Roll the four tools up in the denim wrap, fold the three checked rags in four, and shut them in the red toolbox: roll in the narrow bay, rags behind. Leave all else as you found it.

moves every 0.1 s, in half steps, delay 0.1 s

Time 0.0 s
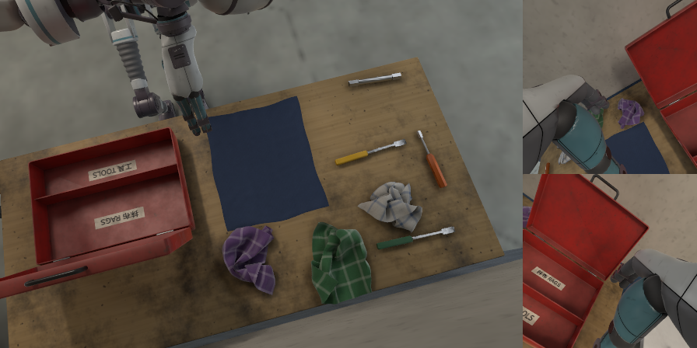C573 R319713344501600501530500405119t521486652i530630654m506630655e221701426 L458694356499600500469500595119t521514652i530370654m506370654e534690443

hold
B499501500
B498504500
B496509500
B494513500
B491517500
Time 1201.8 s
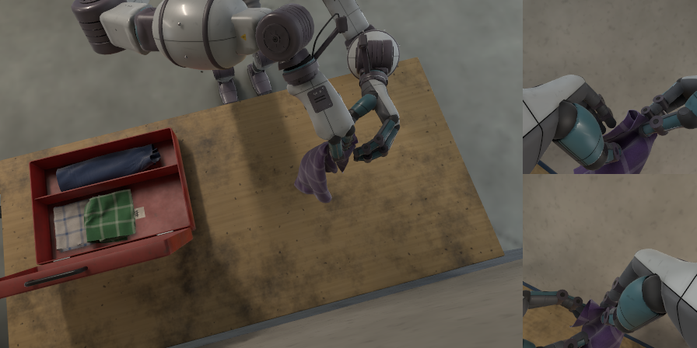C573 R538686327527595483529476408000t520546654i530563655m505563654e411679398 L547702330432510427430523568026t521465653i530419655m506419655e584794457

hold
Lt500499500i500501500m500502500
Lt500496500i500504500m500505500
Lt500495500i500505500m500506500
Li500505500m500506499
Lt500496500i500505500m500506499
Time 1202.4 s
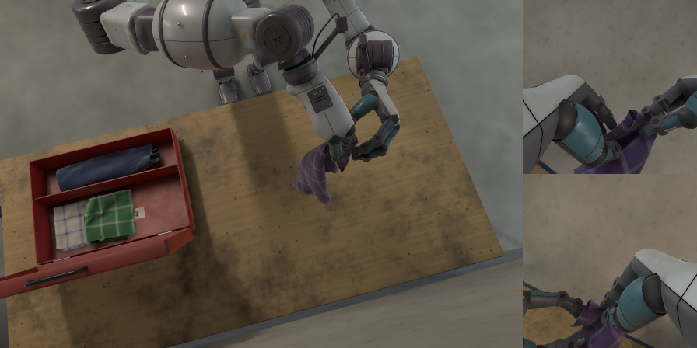C573 R538686327527595483529476408000t520546654i530563655m505563654e411679398 L547702330432510427430523568018t521462653i530423655m506424655e584794457

Lt500496500i500505500m500505500
Li500505500m500505500
Lt500496500i500505500m500505500
Lt500496500i500505500m500505500
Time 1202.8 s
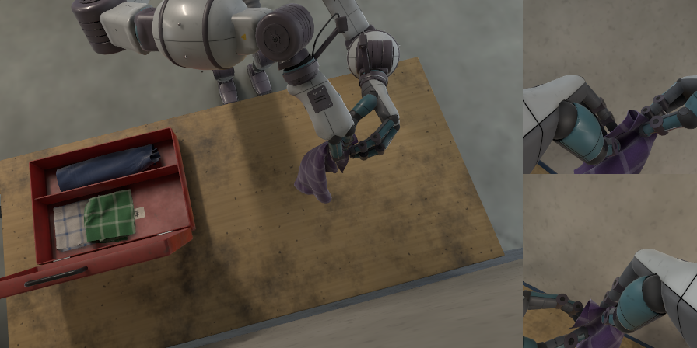C573 R538686327527595483529476408000t520546654i530563655m505563654e411679398 L547702330432510427430523568008t521457653i530428655m506430654e584794457

Lt500496500i500506500m500505500
Lt500496500i500506500m500505500
Lt500496500i500506500m500505500
Lt500495500i500506499m500504500
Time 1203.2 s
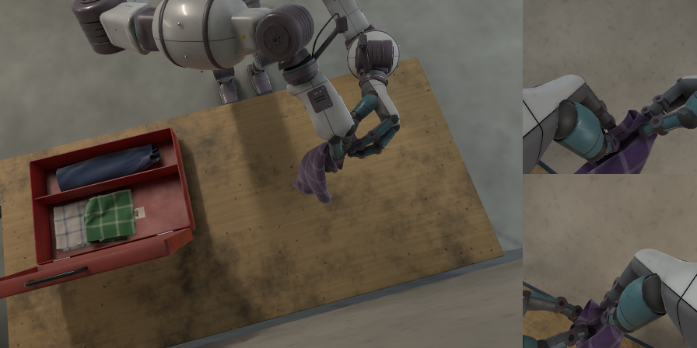C573 R538686327527595483529476408000t520546654i530563655m505563654e411679398 L547702330432510427430523568000t522454653i530434655m506436655e584794457

Lt500494500
Lt500495498
Lt501482494i499514495m501506497
Lt503471488i498522491m501509495
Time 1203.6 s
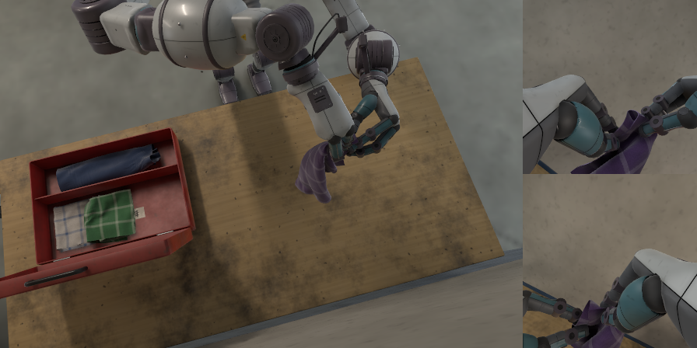C573 R538686327527595483529476408000t520546654i530563655m505563654e411679398 L547702330432510427430523568000t521454654i530435656m506439655e584794457

Lt504464485i498525489m501511494
Lm501509495
hold
hold
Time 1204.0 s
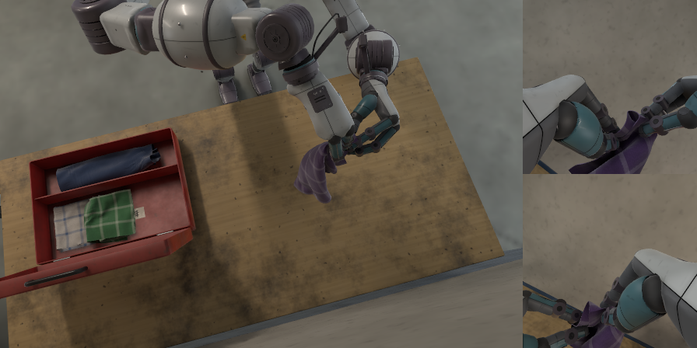C573 R538686327527595483529476408000t520546654i530563655m505563654e411679398 L547702330432510427430523568000t521453654i531437655m507442653e584794457

hold
hold
hold
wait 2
Le526484511
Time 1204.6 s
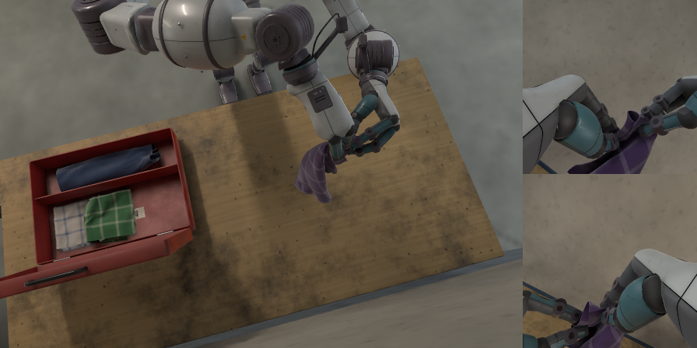C573 R538686327527595483529476408000t520546654i530563655m505563654e411679398 L547702330432510427430523568000t521453654i531437655m507442654e584794457

Le559464524
L502500501e577448533
Le575442535
Le569438533
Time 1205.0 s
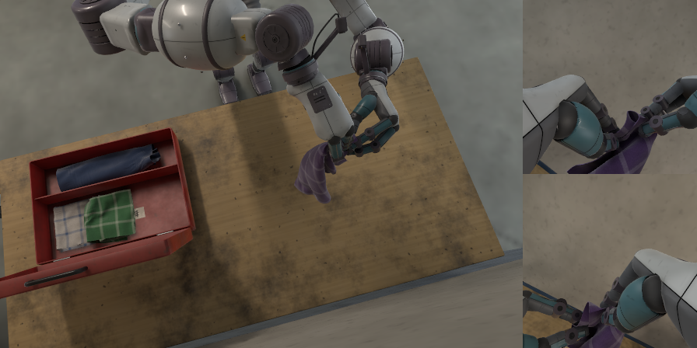C573 R538686327527595483529476408000t520546654i530563655m505563654e411679398 L547702330433510427430523568000t521453654i531437655m507442654e593788461

Le566436531
Le560434529
L500500500e554430528
Le548430529
